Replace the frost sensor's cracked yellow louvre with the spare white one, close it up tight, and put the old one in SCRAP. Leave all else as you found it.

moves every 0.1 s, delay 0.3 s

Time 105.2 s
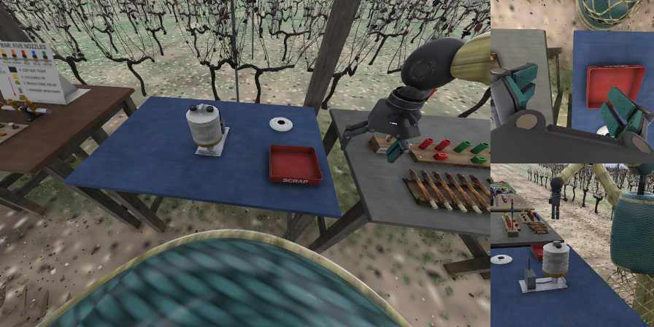C550 R591588336500600500408500540112e643483238

hold
B500500504
B500500514
B500500528
R498500501 B500500542
R498500502 B500500553
B500500563
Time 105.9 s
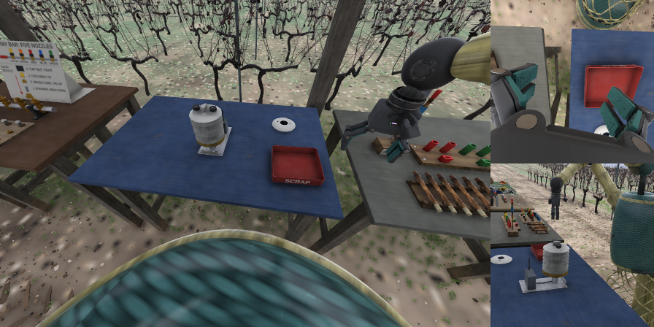C550 R591588336500600500408500540112e643483237

B500500570
R499500500 B500500574
B500500574
B500500572
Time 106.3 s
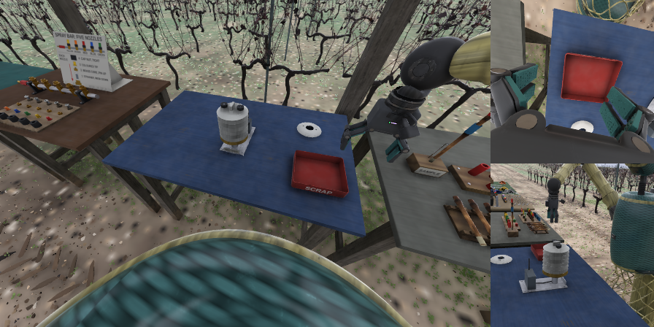C550 R591588336500600500408500540112e643483235

B500500568
B500500561
B500500551
B500500539
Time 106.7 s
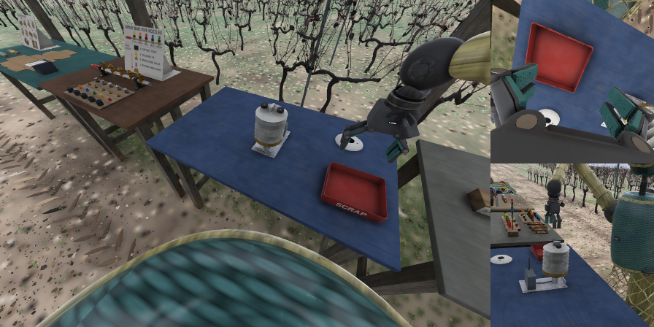C550 R591588336500600500408500540112e643483235

B500500525
R501500499 B499500511
R501500498 B492500502
B478500499
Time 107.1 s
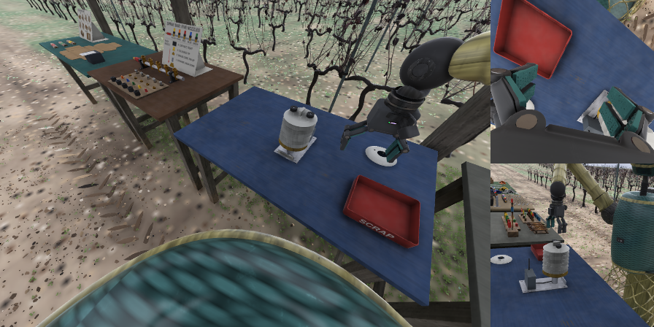C550 R591588336500600500408500540112e643483237

B463500499
B454500500
B454500500
R500500501 B462500500
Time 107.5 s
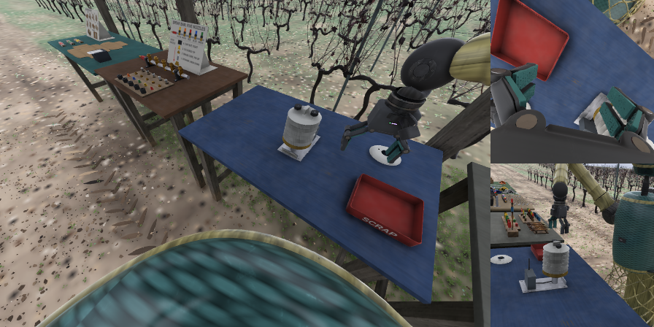C550 R591589336500600499408500540112e643483240

B476500500
hold
hold
hold
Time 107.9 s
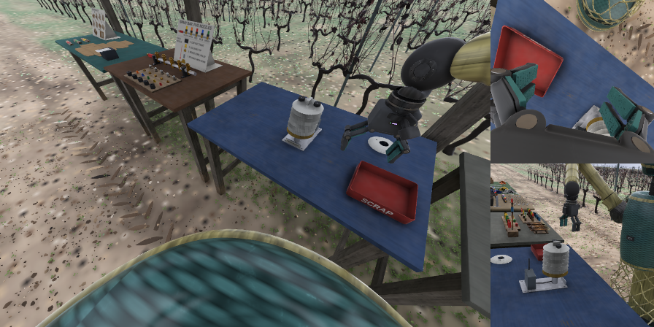C550 R591588336500600500408500540112e643483240

hold
hold
hold
hold
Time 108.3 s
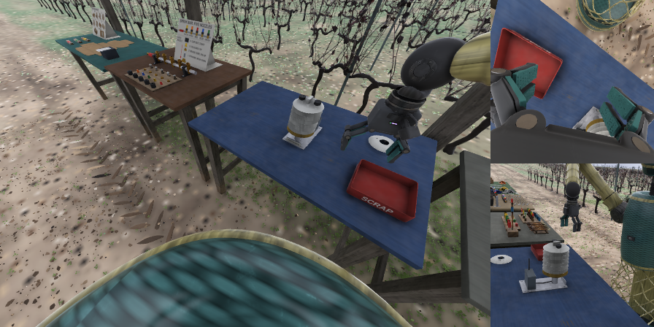C550 R591588336500600500408500540112e642483238

hold
hold
R497492509500496500491
R494483519500492500500
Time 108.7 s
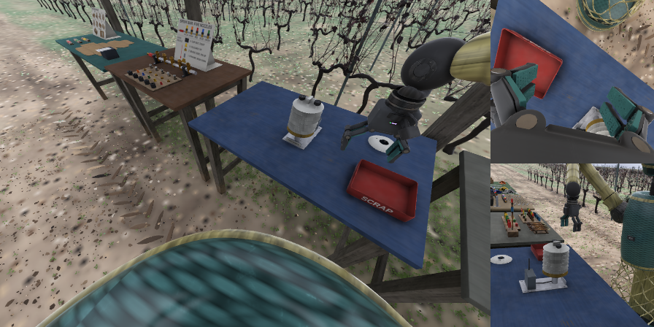C550 R591588336500600500408500540112e642483238

R490475531500488500500
R488471540500484500500e491501529
R487472546500482500500e489504536
R487477549500482500500e487505539
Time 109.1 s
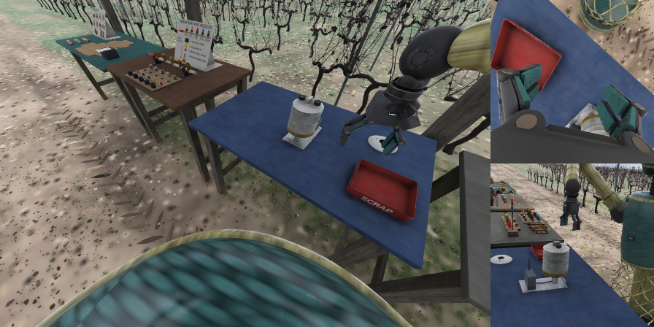C550 R590583341500600500406500533103e641483241

R485483551501482500500e485507542
R484487552501482500500e484509544
R485492553500483500500e483511546
R485496553501483500500e482514547
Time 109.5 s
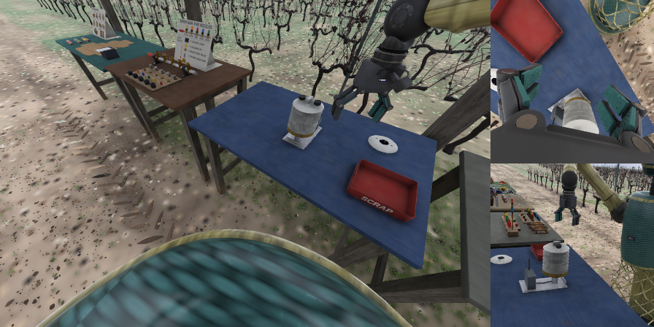C550 R585572361500600499400500507103e636484255

R484499553501483500500e480516546
R485501550501484500500e480517543
R489506539501488499500e484515533
R493510525501493499500
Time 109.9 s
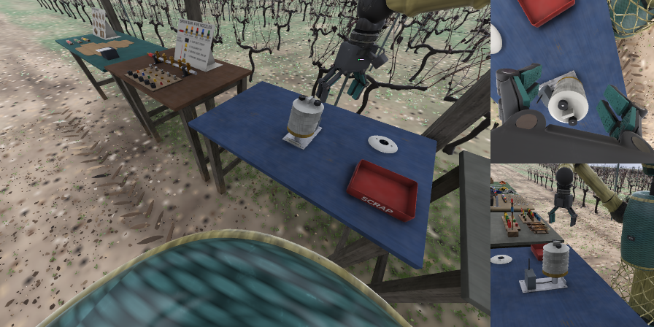C550 R578569384500600499402500481103e629489275

R497510511501497500500
R499507504
hold
hold
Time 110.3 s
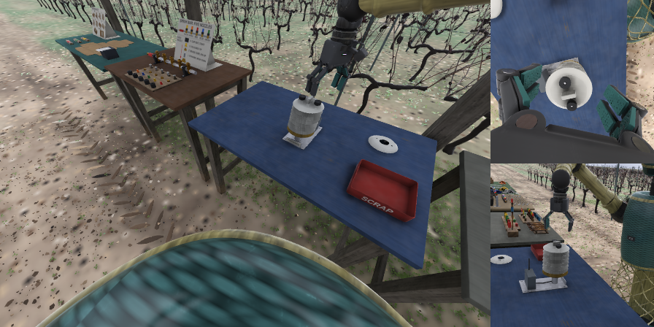C550 R574571398500600499406500466103e622495290

hold
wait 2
R505509501500498500460
R509518503500496500460
R508523503500497500460
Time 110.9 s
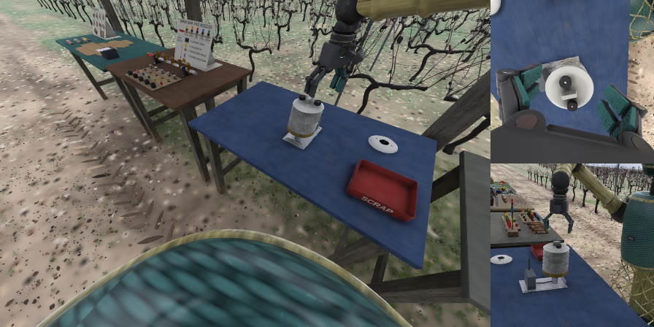C550 R574573399500600500406500466103e622496291

R503521501500499500460e506509504
R499515500501500500478
R499510500
R500504500500500500500
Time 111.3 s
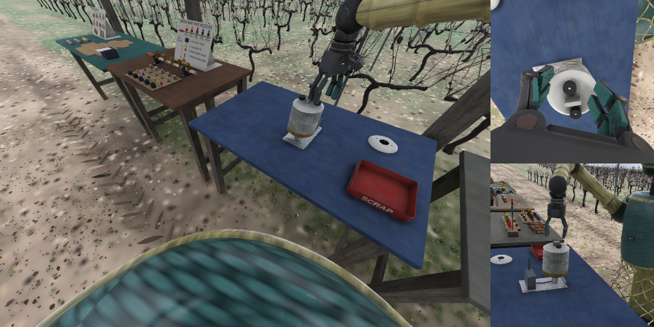C550 R577579400500600500407500462062e623499292

hold
hold
R499500499500500500460
hold
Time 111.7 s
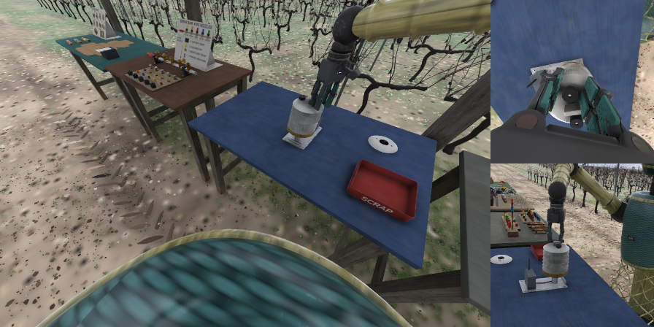C550 R577584400500600500407500463040e625501293

hold
hold
hold
hold
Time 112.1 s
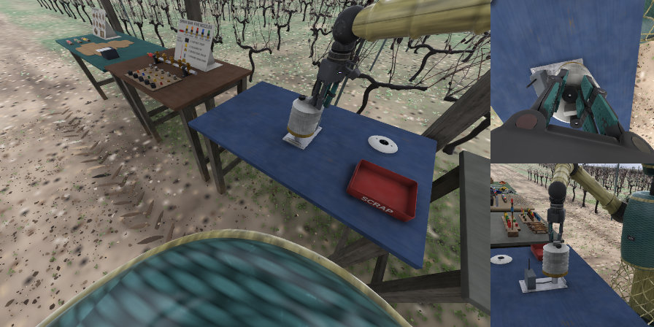C550 R577584400500600500407500463026e625501293

hold
R501500500500492500500
R501500501500485500500
R501500501500489500500
hold
R500500500500499500500
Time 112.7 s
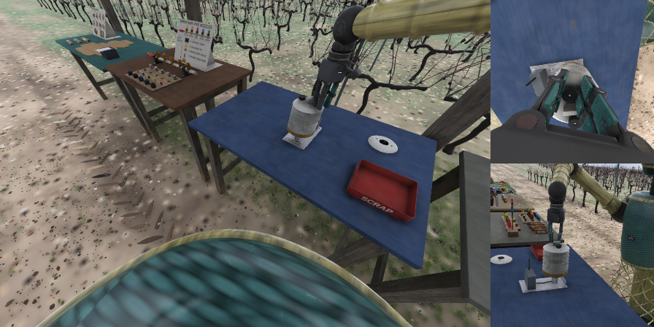C550 R577584400500600500410500456026e625501293

hold
R500500501500497500500
R501500501500488500500e505507502
R502500502500478500500
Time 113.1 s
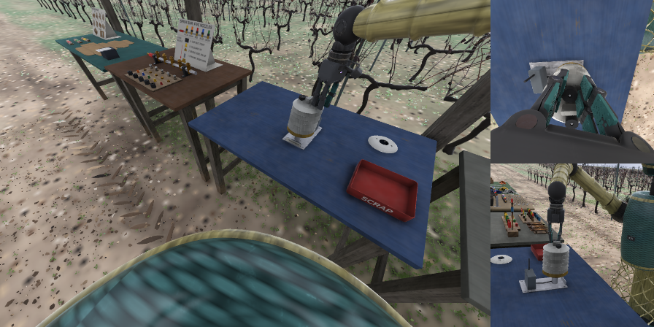C550 R577584400500600500414500450025e626502293

R502500503500473500500
R502500503500472500500e508513503
R501500503500472500500
R501500503500474500500
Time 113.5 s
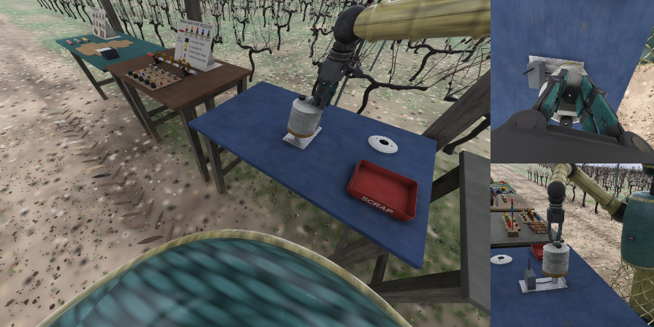C550 R578584400500600500427500432025e628504294

R500500502500483500500
hold
hold
hold
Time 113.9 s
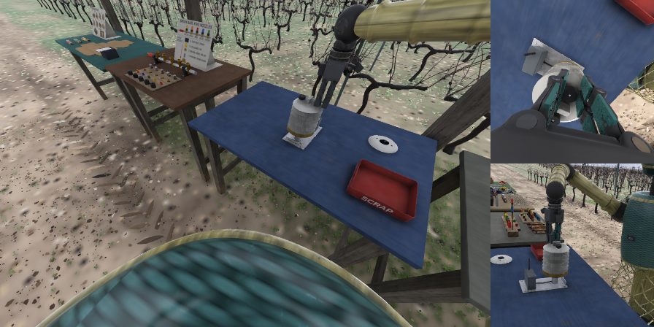C550 R579584401500600500458500409025e630508295

R499500500500500500511
hold
hold
hold
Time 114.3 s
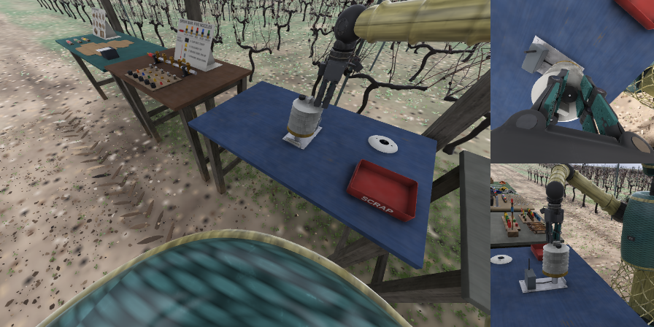C550 R579584402500600500460500408026e631509295

R500495500e502500499
R500486500e501498498
R499482501500502500504
R495484503500506500500
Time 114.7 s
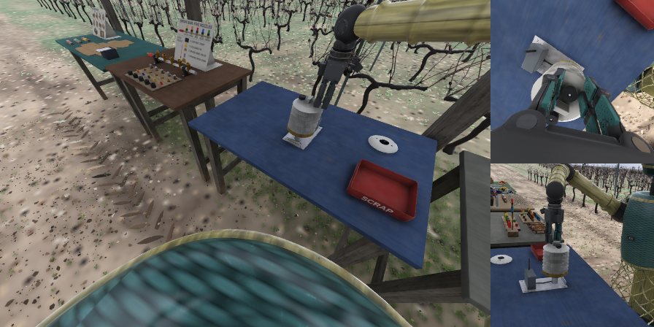C550 R579584402500600500460500408037e631509295

R490488508500512500500
R485489514500519500500
R481491517500523500500e476492513
R479495517500524499500e475495515
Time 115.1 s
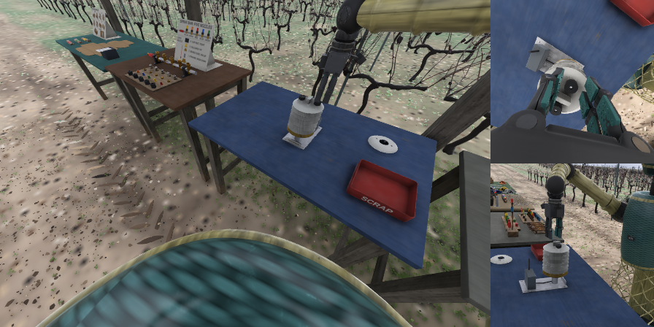C550 R578577403500600500454500411041e629507295

R478501519500526499500
R477505521501528500500
R478507519501526500500
R484510513500520500500
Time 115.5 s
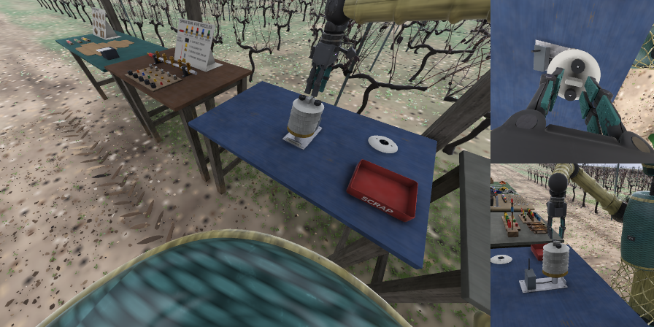C550 R570574410500600499427500432041e620504301

R490513508500512500500e491505509
R496517504501505500500e500507506
R500515501
R500510499
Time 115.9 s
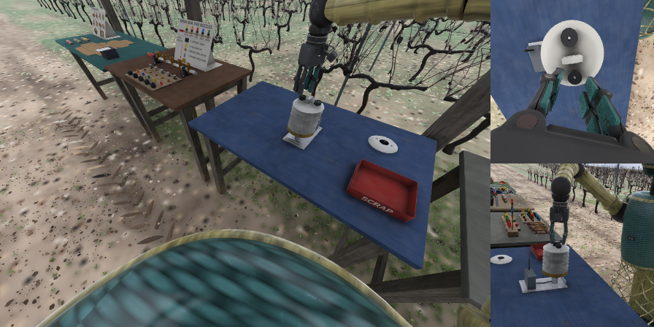C550 R562578417500600499408500460041e608503307

R499505499
hold
R500500500500500500460
hold
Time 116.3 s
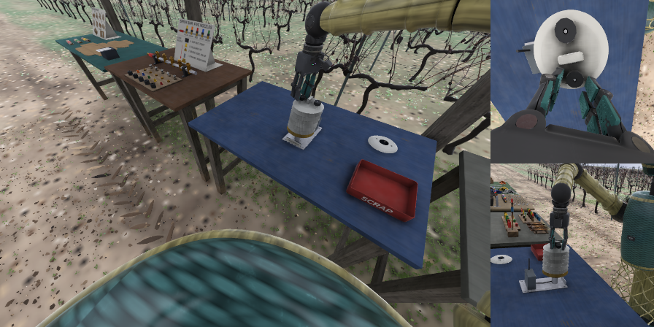C550 R561584417500600500407500462041e608506309

hold
hold
hold
hold
